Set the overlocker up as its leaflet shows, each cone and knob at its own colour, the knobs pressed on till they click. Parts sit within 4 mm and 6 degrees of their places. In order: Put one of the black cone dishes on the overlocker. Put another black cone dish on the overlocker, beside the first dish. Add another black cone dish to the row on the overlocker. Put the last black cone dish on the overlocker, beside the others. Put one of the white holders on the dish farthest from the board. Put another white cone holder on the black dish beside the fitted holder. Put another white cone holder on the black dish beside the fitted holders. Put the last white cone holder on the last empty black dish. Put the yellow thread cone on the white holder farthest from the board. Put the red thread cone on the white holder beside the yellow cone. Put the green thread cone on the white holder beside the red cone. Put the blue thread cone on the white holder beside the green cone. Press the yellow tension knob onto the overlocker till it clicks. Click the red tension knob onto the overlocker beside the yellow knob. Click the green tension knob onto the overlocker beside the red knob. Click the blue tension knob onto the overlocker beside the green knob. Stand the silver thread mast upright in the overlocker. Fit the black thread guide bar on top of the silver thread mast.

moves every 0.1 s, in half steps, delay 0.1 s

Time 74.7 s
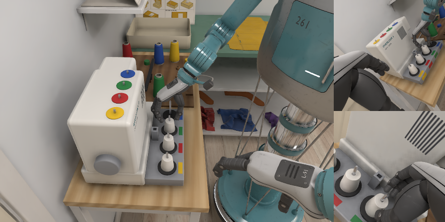C542 R501630392502599483401500489040t514519624i522574625m504575625e551593471 L537592304492596526582521447096t515512623i521394624m504394625e628563284

R476450595500526500500
R472460600500530500500
R468470600500532500500
R466478600502534500500
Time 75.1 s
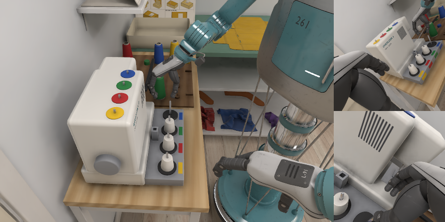C542 R495618413498599483400500509044t515517624i521576625m504576625e551589485 L537592304492596526582521447096t515512623i521394624m504394625e628563284

R464488600502536500500e505482546
R462494600500538500500e505480542
R460502598500538500500
R458508596502536500500
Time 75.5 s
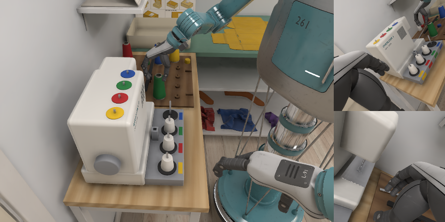C542 R488616432494599484405500532044t515517624i521576625m504576625e552586493 L537592304492596526582521447096t515512623i521394624m504394625e628563284

R460516594502536500500
R460520594502536500500
R462530594500536500500e507492518
R464538592500536500500e505494514
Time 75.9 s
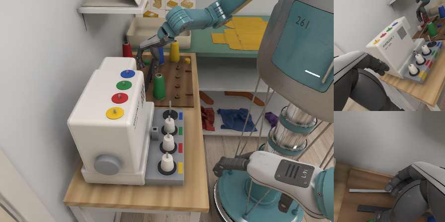C542 R480619452491599486417500556044t515517624i521576625m504576625e554584498 L537592304492596526582521447096t515512623i521394624m504394625e628563284

R463548588502536500500e502502502
R457554582502536500500e495506488
R442552571502534502500e478506471
R424544560502532502500e457500453
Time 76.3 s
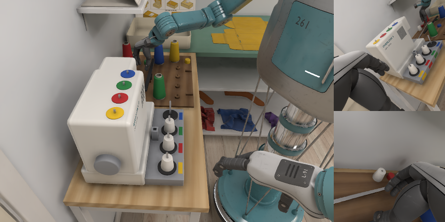C542 R472629471488599489434500575044t515517624i521576625m504576625e554584499 L537592304492596526582521447096t515512623i521394624m504394625e628563284

R409532549500530502500
R403518540500526502500
R412508531502516500500
R429502522
